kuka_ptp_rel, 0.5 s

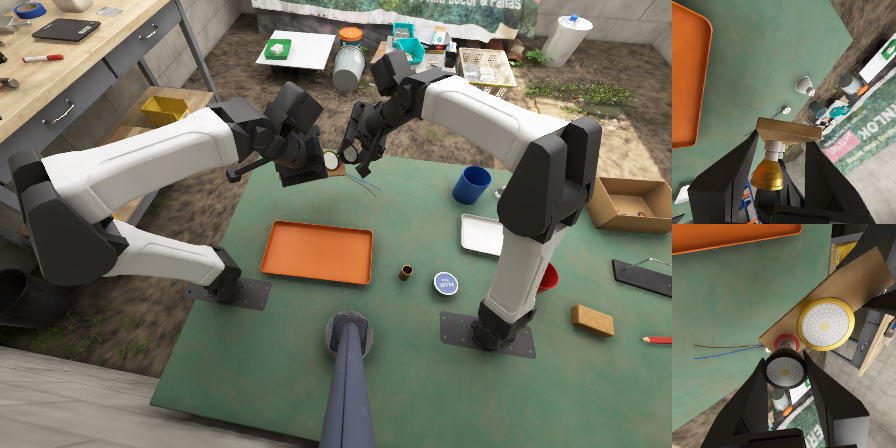R joints 39 23 77 45 73 45, 385 63 960, 24 57 -78, -7 81 58, 48. L joints 38 -21 119 47 105 -41, 327 186 969, 60 -13 -79, 78 32 54, 59. Camera -93 11 1430, 51 9 -85, 17 -99 0

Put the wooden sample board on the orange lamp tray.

R: PTP_REL {A1 -1.24, A2 -1.73, A3 4.40, A4 -2.34, A5 -1.50, A6 16.97}
R: GRIP(43.4)
L: PTP_REL {A1 0.07, A2 0.00, A3 0.00, A4 0.00, A5 -0.09, A6 -0.49}
L: GRIP(55.0)
